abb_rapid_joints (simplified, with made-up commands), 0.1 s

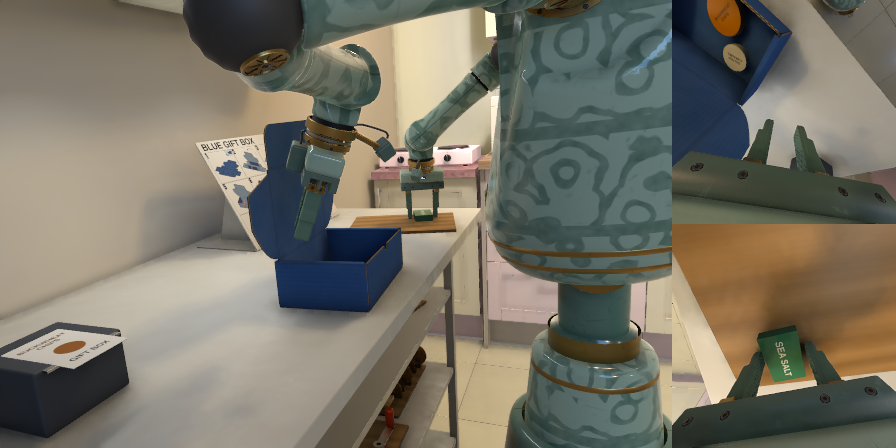R joints 82 71 -119 81 96 -57 104, 399 -549 884, 6 -15 -99, 94 33 0, 57. L joints 80 49 -98 135 79 -101 150, 379 177 1018, 38 2 -92, -44 88 -17, 30. Torso joints 431. Base. Camera 33 823 1173, 41 -89 -21, -91 -40 -8
T_ROB_R: MoveAbsJ [82.0,70.7,-119.0,80.8,96.1,-57.4,103.8], v10, fine, tool0;
T_ROB_R: g_MoveTo 56.5;
T_ROB_L: MoveAbsJ [79.5,48.9,-98.2,134.7,79.0,-101.1,149.7], v10, fine, tool0;
T_ROB_L: g_MoveTo 29.6;
Set_torso [430.9];
Set_base [0.0,0.0,0.0];

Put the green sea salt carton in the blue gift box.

T_ROB_R: MoveAbsJ [81.8,70.9,-118.9,80.9,95.7,-56.7,103.7], v10, fine, tool0;
T_ROB_R: g_MoveTo 53.5;
Set_base [0.0,-0.1,0.0];
